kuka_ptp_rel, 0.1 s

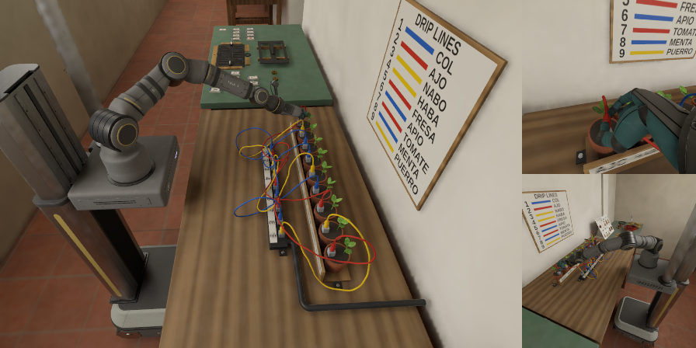R joints -58 66 -44 72 19 3 87, 656 312 938, 43 55 -71, 81 -59 3, 3, tips 15 28 91, 16 49 92, 5 38 53. Torso joints 594. Base. Camera 447 -712 1613, 3 71 -70, 100 -5 0

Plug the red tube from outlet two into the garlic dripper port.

PTP_REL {A1 0.70, A2 -0.37, A3 0.87, A4 -0.02, A5 -0.22, A6 0.00, A7 -0.40}
GRIP(0.0)
